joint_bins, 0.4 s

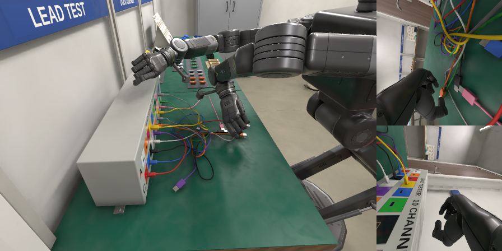R joints 86 20 -79 64 132 -15 -111, 727 37 194, 84 33 -42, -17 91 37, 6, tips 17 31 106, 18 62 108, 6 43 74, -10 40 66, -21 39 59. L joints 103 1 -118 85 107 -111 140, 374 79 18, -54 18 -82, -30 -95 -1, 15, tips 18 -25 106, 17 -68 108, 7 -43 74, -10 -40 66, -21 -39 59. Torso joints 222. Base. Camera 572 622 431, -2 -83 -56, -100 4 -2

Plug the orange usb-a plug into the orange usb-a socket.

128 128 128 128 128 128 128 16 128 128 128 128 128 128 128 128 128 128 128 128 128 128 128 130 128 128 128 131 128 130 40 128 128 128 128 128 128 128 128 128 128 128 128 128 128 128 128 128 128 128
